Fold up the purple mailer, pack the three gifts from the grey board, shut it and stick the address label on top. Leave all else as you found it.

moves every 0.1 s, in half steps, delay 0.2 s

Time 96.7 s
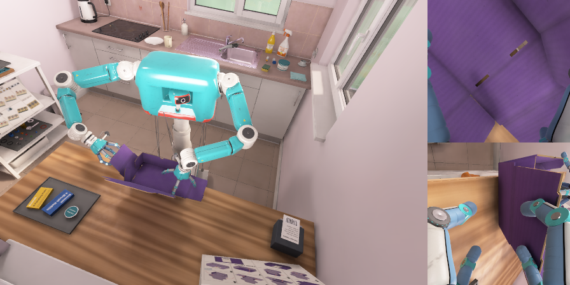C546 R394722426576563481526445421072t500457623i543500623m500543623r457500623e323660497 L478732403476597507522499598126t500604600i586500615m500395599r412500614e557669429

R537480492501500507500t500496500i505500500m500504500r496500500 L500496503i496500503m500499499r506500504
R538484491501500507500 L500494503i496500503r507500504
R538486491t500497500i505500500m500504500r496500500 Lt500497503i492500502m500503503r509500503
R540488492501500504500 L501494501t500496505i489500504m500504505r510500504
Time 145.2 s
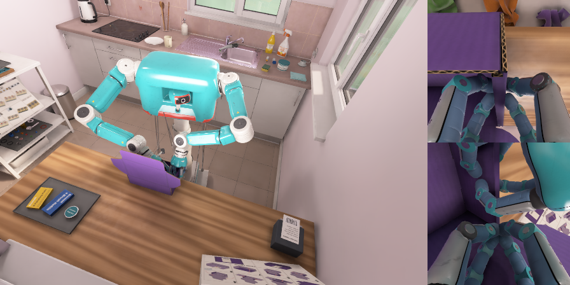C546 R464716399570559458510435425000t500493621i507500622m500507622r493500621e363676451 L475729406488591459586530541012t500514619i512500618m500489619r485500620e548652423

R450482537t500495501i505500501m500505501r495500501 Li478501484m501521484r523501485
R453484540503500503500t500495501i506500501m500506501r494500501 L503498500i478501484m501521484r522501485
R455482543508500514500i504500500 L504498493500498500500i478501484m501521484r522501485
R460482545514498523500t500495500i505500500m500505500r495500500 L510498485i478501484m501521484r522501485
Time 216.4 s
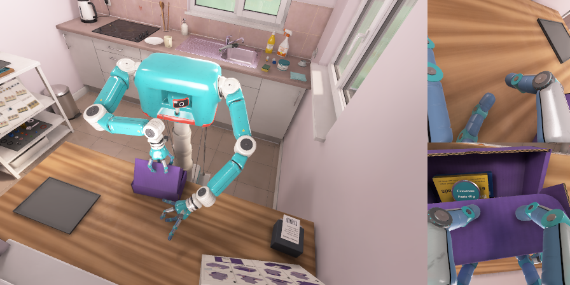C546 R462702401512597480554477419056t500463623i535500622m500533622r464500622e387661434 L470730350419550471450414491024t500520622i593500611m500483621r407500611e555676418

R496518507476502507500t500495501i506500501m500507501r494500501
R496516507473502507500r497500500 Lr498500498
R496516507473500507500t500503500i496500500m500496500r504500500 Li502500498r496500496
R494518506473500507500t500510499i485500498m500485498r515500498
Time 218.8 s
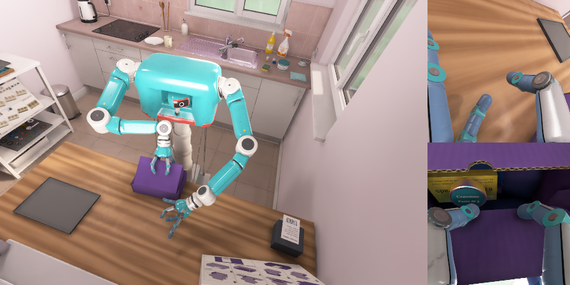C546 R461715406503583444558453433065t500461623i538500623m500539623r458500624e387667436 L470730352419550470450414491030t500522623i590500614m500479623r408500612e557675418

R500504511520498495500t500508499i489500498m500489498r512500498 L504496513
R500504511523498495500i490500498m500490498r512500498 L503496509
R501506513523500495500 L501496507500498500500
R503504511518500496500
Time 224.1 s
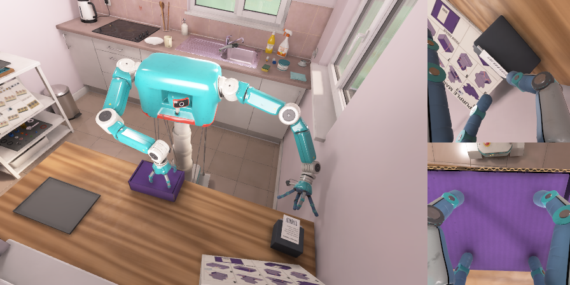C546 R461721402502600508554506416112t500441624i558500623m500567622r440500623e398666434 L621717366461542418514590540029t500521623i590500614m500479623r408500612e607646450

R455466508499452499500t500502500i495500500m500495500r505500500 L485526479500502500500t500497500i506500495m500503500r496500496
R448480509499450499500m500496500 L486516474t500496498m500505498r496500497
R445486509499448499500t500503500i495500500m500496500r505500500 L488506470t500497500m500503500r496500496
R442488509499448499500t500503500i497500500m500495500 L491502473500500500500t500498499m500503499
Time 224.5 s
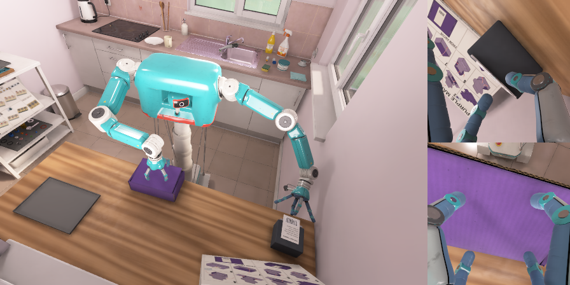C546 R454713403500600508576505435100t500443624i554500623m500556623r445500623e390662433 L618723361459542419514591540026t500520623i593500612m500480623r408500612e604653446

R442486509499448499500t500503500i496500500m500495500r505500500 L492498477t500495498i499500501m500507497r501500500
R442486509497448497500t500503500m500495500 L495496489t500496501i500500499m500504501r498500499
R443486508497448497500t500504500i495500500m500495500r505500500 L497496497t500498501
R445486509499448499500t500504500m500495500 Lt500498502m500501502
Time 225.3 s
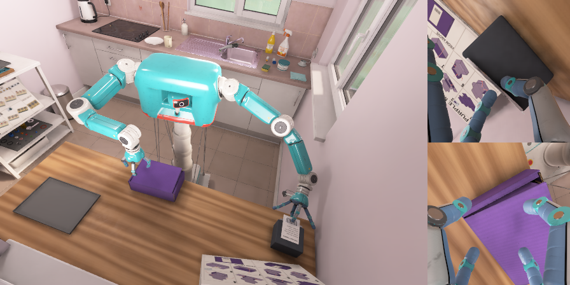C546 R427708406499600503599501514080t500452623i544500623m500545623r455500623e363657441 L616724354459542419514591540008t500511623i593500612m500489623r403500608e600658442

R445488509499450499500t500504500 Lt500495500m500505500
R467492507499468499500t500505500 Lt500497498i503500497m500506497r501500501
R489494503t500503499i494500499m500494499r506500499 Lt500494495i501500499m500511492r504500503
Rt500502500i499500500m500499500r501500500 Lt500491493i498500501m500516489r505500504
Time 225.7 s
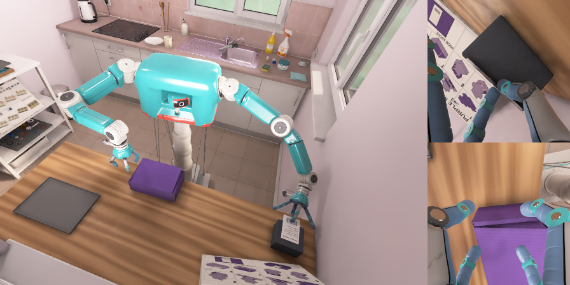C546 R416706407500600500588500547072t500456623i541500623m500541623r458500623e355654446 L616724354459542419514591540000t500506624i593500612m500493625r403500608e600658442

Rt500501500m500501500 Li496500503m500514490r505500504
R500498503500500500500 Lt500491495i496500503m500514491r505500504
Li498500502r505500504
Ri501500500 Lr506500504e504504504
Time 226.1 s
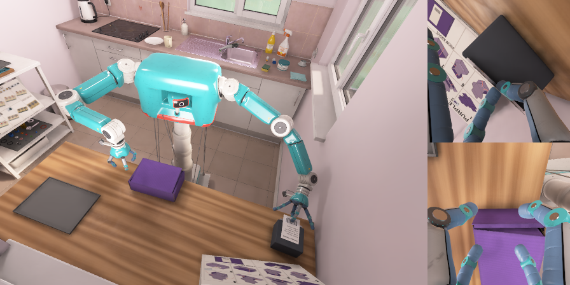C546 R415706407500600500586500551067t500459623i539500623m500539623r460500623e354653447 L615724354459542419514591540000t500505622i588500615m500495623r408500612e600658442

Lr506500504e508508511
Li499500500r506500504e510510513
Li498500501r506500503e510512516
Li497500502r505500503
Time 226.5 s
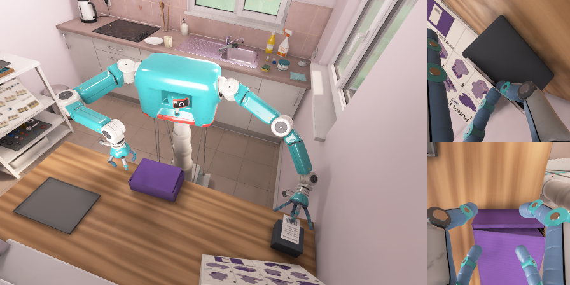C546 R415706407500600500586500551068t500459623i540500623m500541623r460500623e354653447 L615724354459542419514591540000t500505622i585500617m500495623r415500617e601659443

L500498503i496500503r504500502e508512511
Li497500502r504500502e510516516
Li500500499
Li502500498e505514511
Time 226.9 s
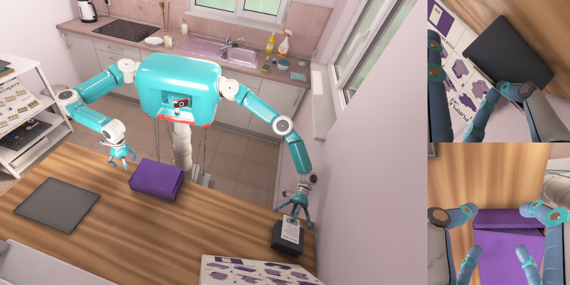C546 R415706407500600500586500551068t500459623i540500623m500541623r460500623e354653447 L616724354459542419514591540000t500505622i583500619m500495623r421500620e602661446

R504498501
R538502508 L500490503e507500513
R578508514 L501480504
R599510519 L501476504
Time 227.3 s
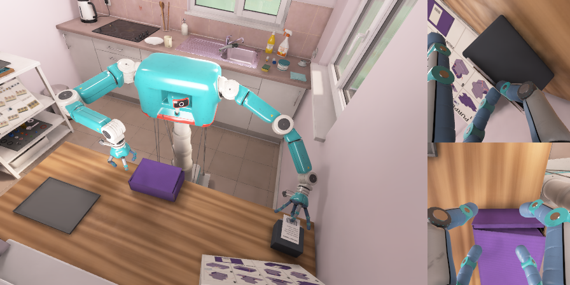C546 R415706407500600500586500551068t500459623i540500623m500541623r460500623e354653446 L616724354459542419514591540000t500505622i580500621m500495623r423500622e603663449

R600510517 L501472507
R589514511 L501462510
R582518504 L503452511
R571520495 L500444517
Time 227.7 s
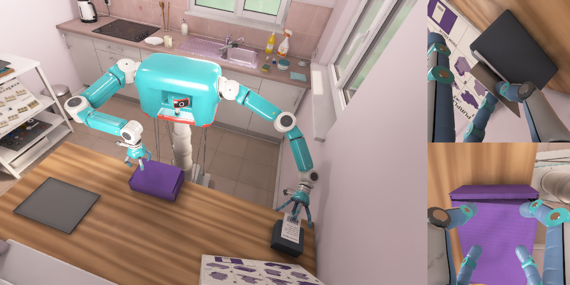C546 R434708410500600500586500551068t500459623i540500623m500541623r460500623e367657439 L616720355459542419514591540000t500504622i580500621m500495623r423500622e606659451

R562524490 L493440524
R541526491 L474446531
R523526495 L454452530503500500500
R510528499 L429466527507496499500
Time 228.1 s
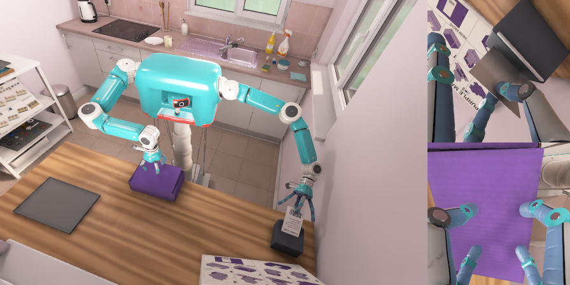C546 R451713409500600501586500551068t500459623i540500623m500541623r460500623e382660434 L615709358459542419514591540000t500504622i580500621m500495623r423500622e610648457

R501530501 L406478521510494496500
R500526503 L398486518511494495500
R500520500 L399488517510494496500
R499516501499500501500 L411490517510494496500
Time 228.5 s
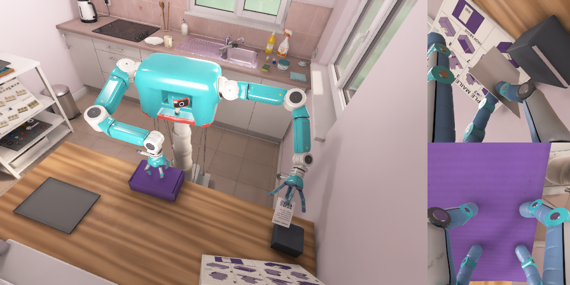C546 R454720409500600501586499551068t500459623i540500623m500541623r460500623e386664435 L600702364463547420514588545000t500504622i580500621m500495623r423500622e613635466

R497516503 L421490516510494496500
R497518503r498500501 L423492513509496497500
Rr497500501 L412492516510496499500e504530501
Rr497500502 L404490518509496497500
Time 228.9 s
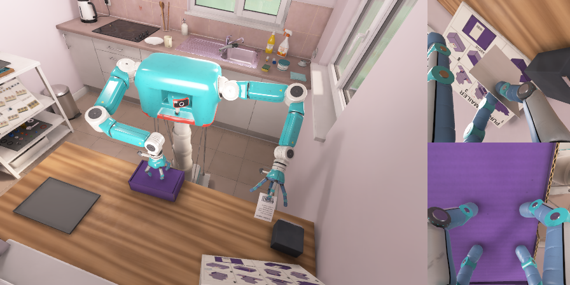C546 R454722408500600498586500551068t500459623i540500623m500541623r461500622e386665435 L581700367468554422515584552000t500504622i580500621m500495623r423500622e613632468

Rr496500502 L402492520507500499500
L401492518504502501500
L399494520504504501500
R497514503m500499501r495500502 L401496521506504503500
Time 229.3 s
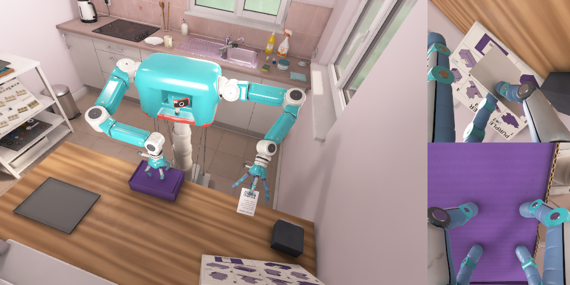C546 R454722408501600498586501551068t500459623i540500623m500541623r461500622e386665435 L560698372471559425515580558000t500504622i580500621m500495623r423500622e614640467

R497502503 L401496521504504501500
R496486504r494500502 L401496521504504501500
R487466504r495500502 L399494522504504501500
R474450505r499500501 L399494525504504501500
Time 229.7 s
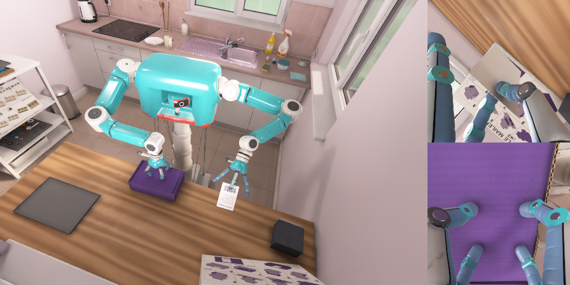C546 R454722409501600498586500551068t500459623i540500623m500541623r460500623e386665435 L538698376468561428515579560000t500504622i580500621m500495623r423500622e611653459

R460450508r502500499 L403496530500502503500e449560444
R448456503m500501500r503500499 L405500534497502503500
R429468499 L407502540493500501500
R415478496 L410504542490498501500
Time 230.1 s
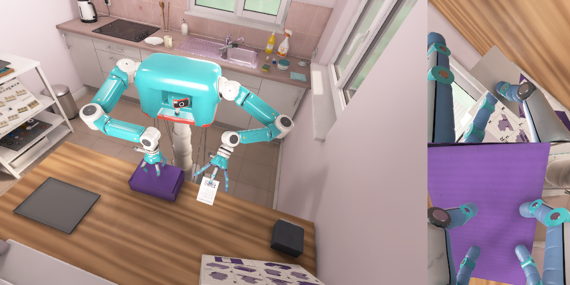C546 R448714409500600500586500551067t500459623i540500623m500540624r457500624e380661435 L516698382465562430515578561000t500504622i580500621m500495623r423500622e601667447

R410482496r501500500 L410506545489498503500
R408480494 L410506545489498503500e411568472
R410480496501500499500 L413506545487498501500e407558476
R418482496 L412506544487498501500e401556484
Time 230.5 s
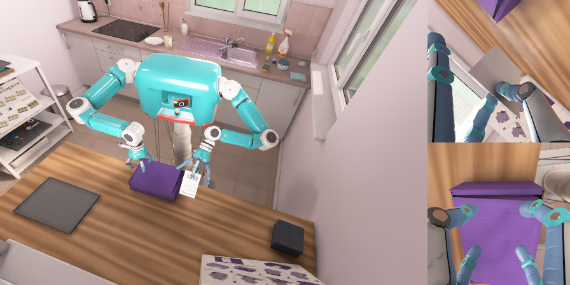C546 R431709408500600499586500551068t500459623i540500623m500541623r459500623e365657440 L495699390465557426514582556000t500504622i580500621m500495623r423500622e584684438

R453490498 L412506544487498501500e400550491
R487496501 L414506544489498503500e401542496
L414506544489498503500e401536501
L417508541489498503500e407526504
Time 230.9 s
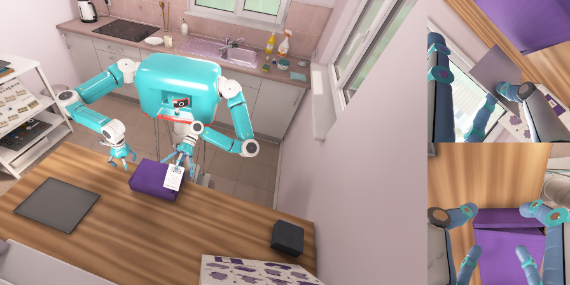C546 R415706407501600500586499551068t500459623i540500623m500541623r459500623e353654447 L475701400466549420512587548000t500504622i580500621m500495623r423500622e562696434

L429510533493500501500
L444516523497500500500
L459518515497500500500
L466518511
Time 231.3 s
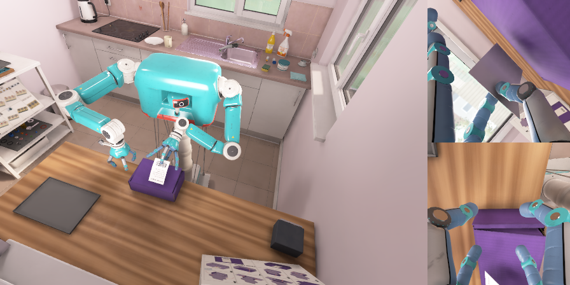C546 R414706407501600500586500551068t500459623i540500623m500541623r459500623e353654447 L456704409466543416510590542000t500504622i580500621m500495623r423500622e539703436

L482510507
hold
hold
hold
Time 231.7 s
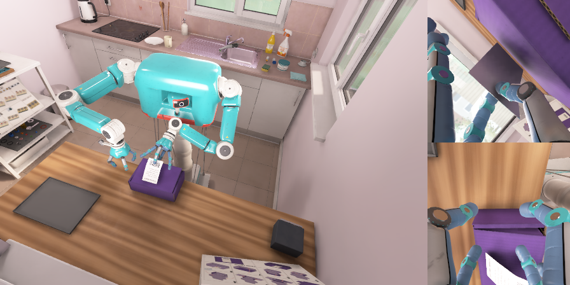C546 R414706407501600500586500551068t500459623i540500623m500541623r459500623e353654447 L450707410466542416510591541000t500504622i580500620m500495623r423500622e535704437

hold
L500496503
L501496504
hold
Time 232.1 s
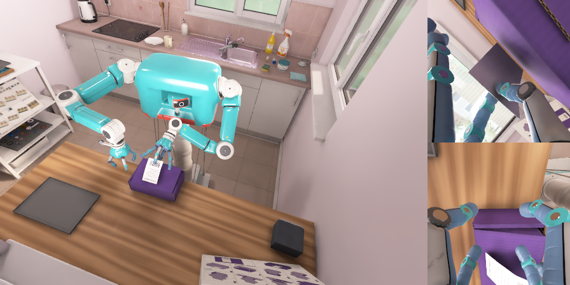C546 R415706407500600500586500551068t500459623i540500623m500541623r459500623e353654447 L450707410466542416510591541000t500504622i580500620m500495623r423500622e536704437

hold
R506498500 L501500501
R533502493 L500508503
R561504485 L501516504
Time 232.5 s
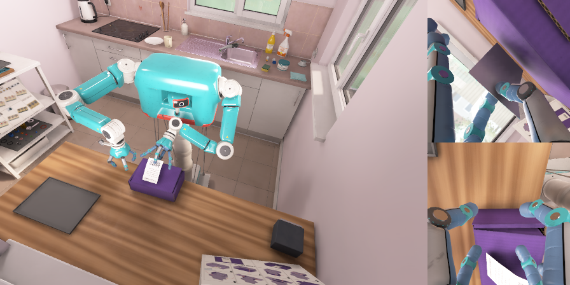C546 R415706407500600500586500551068t500459623i540500623m500541623r459500623e353654447 L450707411466542416510591541000t500504622i580500620m500495623r423500622e535704437

R572506483e561500463 L504518507
R574506481 L504518510
R571504481 L503516511
R572504483 L503516511e504504501
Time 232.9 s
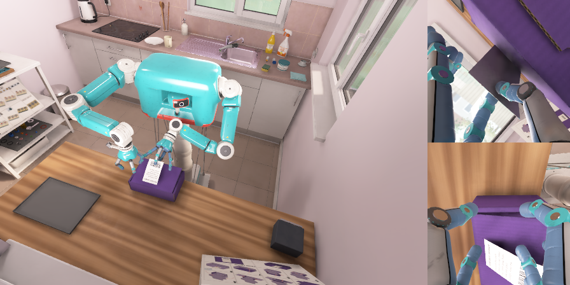C546 R426707404500600500586500551068t500459623i540500623m500541623r459500623e363655441 L451710411466542416510591541000t500504622i580500620m500495623r423500622e537705439

R574506481 L503518511
R570510483 L503518509
R544532494 L503518511
R517554503 L503516511
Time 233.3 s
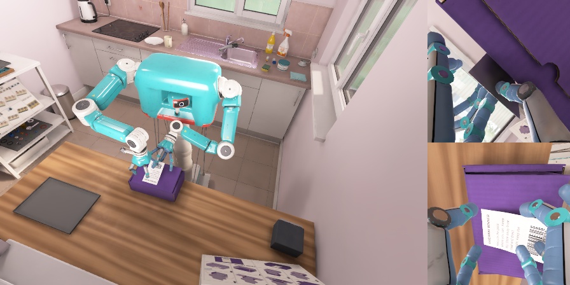C546 R442709400500600501586499551068t500459623i540500623m500541623r459500623e378656435 L451714413466542416510591541000t500504622i580500620m500495623r423500622e538706440

R501546504
R500526503 L500502503
R500514503499500501500
R500514503
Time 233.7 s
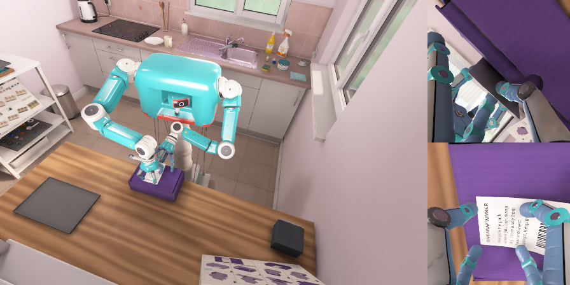C546 R448718399501600500586499551068t500459623i540500623m500541623r459500623e384661434 L452718415466542416510591541000t500504622i581500620m500495623r423500622e539708442

R499516501
R499520501
R499522501m500499500
R499522501 Lt500489493m500512493r501500500
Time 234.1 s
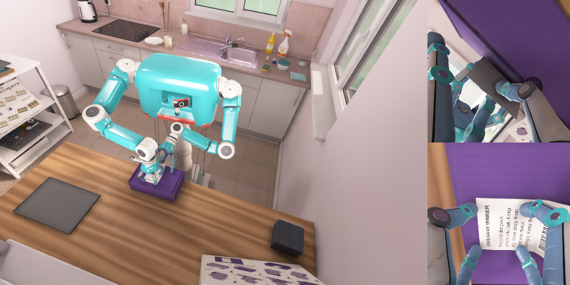C546 R448721399501600500586499551068t500459623i540500623m500541623r459500623e384662435 L452719415466542416511591541000t500505622i581500620m500495623r423500622e539708442

R497524503
Ri499500501m500500501
Rr499500501
Rm500499502
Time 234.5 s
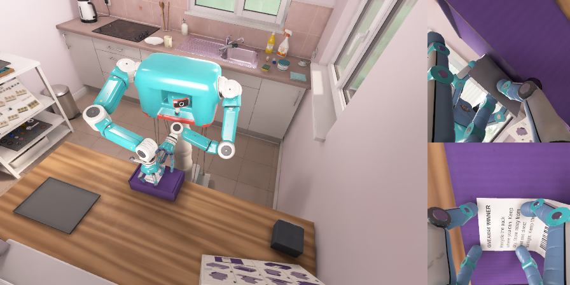C546 R448722399501600500586499551068t500459623i542500622m500541622r460500622e385663435 L452719415466542416511591541000t500507623i581500620m500496623r425500622e539708442

hold
Ri498500501
Lt500491495i503500498m500508495
R497526503i498500501 L499486501499502501500t500497498i501500499m500503498
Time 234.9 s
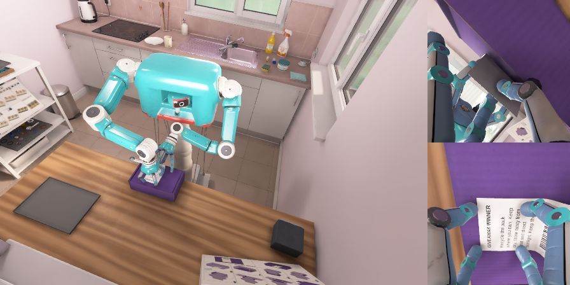C546 R448722399501600499586499551068t500459623i542500623m500541623r460500622e384663435 L452719415467542416511591541000t500507623i581500620m500496623r425500622e539708442

R497530503 L499480499501504501500t500501500i501500500m500499500
Ri498500501m500500501r498500502 L497478497507502499500t500500499m500497500
L497480497514500497500t500499498m500495501
L499486501520502497500t500499497m500495500
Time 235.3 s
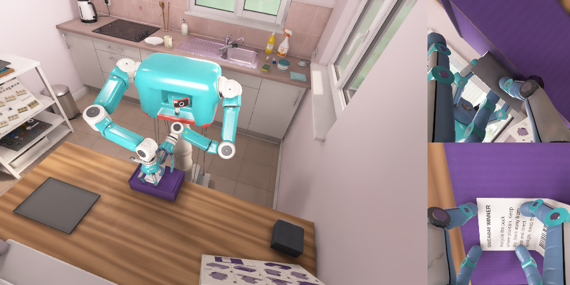C546 R448722399501600499586500551068t500459623i541500623m500541623r460500622e384663435 L452718415465543416511590541002t500512625i579500621m500496622r425500622e539707441

L500490508523504498500t500503496i508500495m500489500r490500495
L501492513525506498500t500502495i509500494r488500494e497494494
L503490517528506498500m500492501r489500493
Rt500499500r497500502 L505490523533506496500t500494495i505500496r489500492
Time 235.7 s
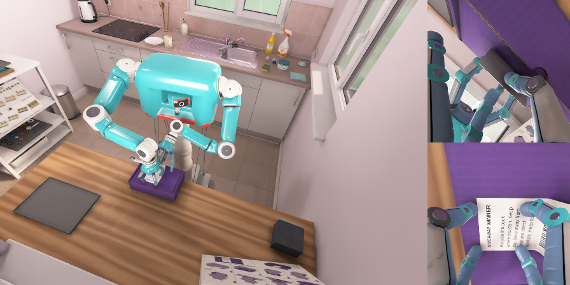C546 R448722399501600499586500551068t500459623i541500623m500541623r460500622e384663435 L452716415466554423514584553017t500521626i583500619m500490622r422500621e538707440

Ri497500500r496500503 L505490528533508496500t500492495i504500497r490500493
L502488523523506498500t500492495r493500495
R490530498i496500500r493500503 Lt500492496i503500497r496500497
Rr492500502 Lt500493497i503500497
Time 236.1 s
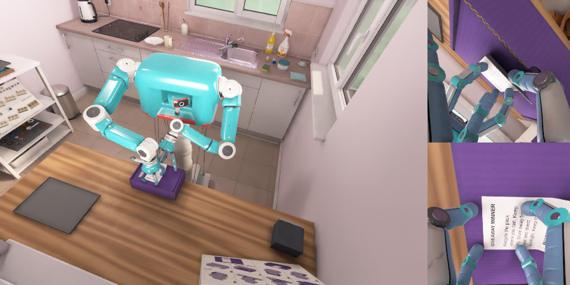C546 R449722399501600499586499552068t500459623i542500623m500541623r463500622e385663435 L453717417465570438518570569027t500523624i590500614m500483623r408500612e538706440

Rt500501500i495500500r491500502 L498492510i503500497
Ri495500501r490500502 Li506500495
Rm500499501r489500502 L500492508t500496498i506500495
R490532498i495500501r488500502 L500490511i506500495
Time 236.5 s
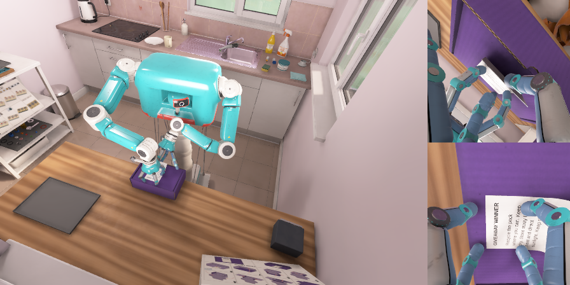C546 R449722399502600500586498552069t500459623i542500623m500541623r463500623e385663435 L453716418465573441519568571022t500518622i591500613m500483623r404500609e537706440

Ri494500500r487500502 L501490516i502500498
Ri494500501 L503488517t500497498
Rr486500502 L503488514t500499500
Rt500501501r485500502 L500496503t500502502i502500498
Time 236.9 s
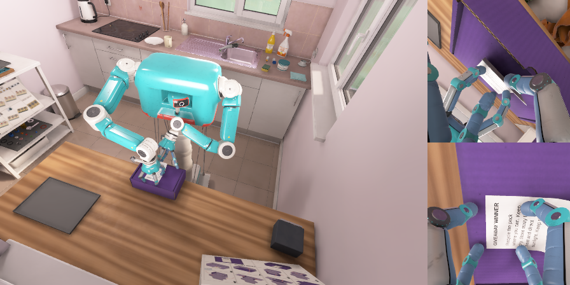C546 R449722399502600500585499552069t500459623i541500623m500541623r463500623e385663435 L453716420465573441519567571021t500517622i596500609m500483623r404500609e537706440

R490532498i498500501r484500502
Lt500502501
Ri498500500r483500501 Lt500501501
hold
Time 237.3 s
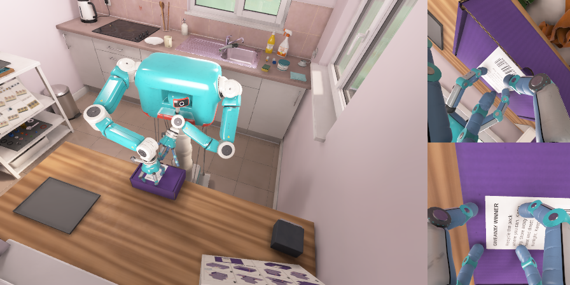C546 R449722399501600498586500552068t500459623i539500623m500541623r463500623e385663435 L454715422465573441519567572021t500517622i594500610m500483623r404500609e536707441

Ri499500500m500498500r482500501
L499500493
Rr483500501 L499502490
Rt500499500i500500501
Rr483500502
Ri501500501
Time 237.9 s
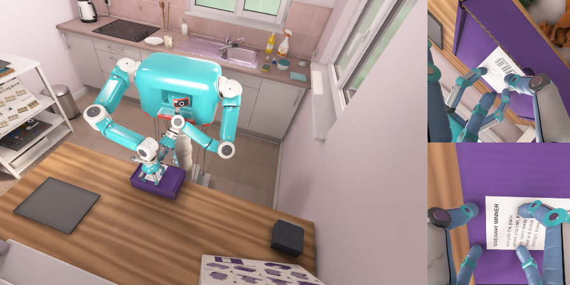C546 R449722399501600498586500552068t500460623i539500623m500542623r460500623e385663435 L453715422465573441519567572022t500518623i594500610m500483623r404500609e537707441

Rm500497501
R492530500 L503506503496500501500
R492528500i502500501r482500502 L514520517486502505500
R492526500m500496500 L521532530476504510500
R492522500 L525536534473504509500e552516525
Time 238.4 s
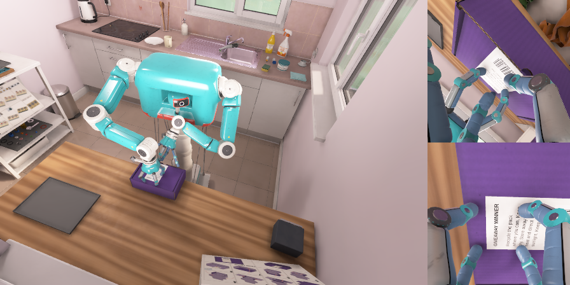C546 R449722399502600498586500552068t500460623i539500623m500542623r460500623e384663435 L454716423464571439519570569022t500518623i594500610m500483623r404500609e537707441

R492520500t500499500i503500500 L521538533477502508500e543512525
R493516498r482500501 L512546521
R493514498i505500501 L504548510
R493512498 L499544499500502500500
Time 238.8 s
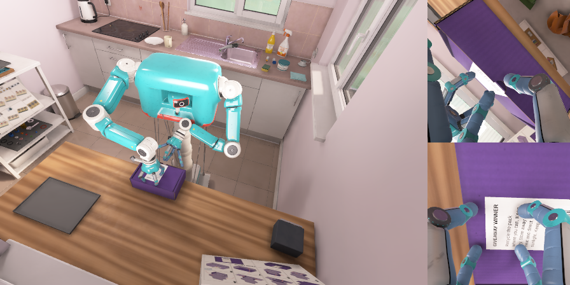C546 R449722399502600498586500552066t500459623i539500623m500539623r459500623e384663435 L459724430458556429515582555022t500518623i594500610m500483623r404500609e547711447

R493510496m500500501 L497532489
R494510494i503500500m500502500 L496516482
R494510491i502500500r486500501 L493502476
R493510484m500502500r488500501 L493498473e495490483
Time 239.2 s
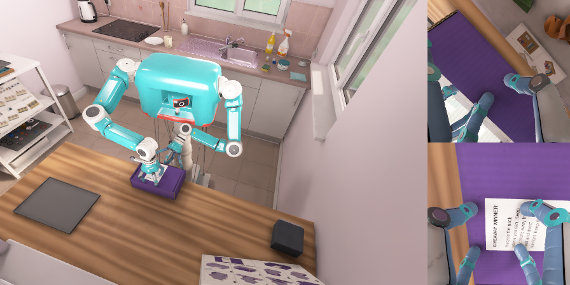C546 R448721399501600498586500552066t500459623i542500624m500538624r455500624e384663435 L459733429458556429516582555022t500518623i594500610m500483623r404500609e551712450

R492510480i500500499m500502500r491500500 L493498473e495490480
R490512479r494500500 L493500473
R490512481i499500500r497500500 L493500479
R493510490i499500500r499500500 L497498489
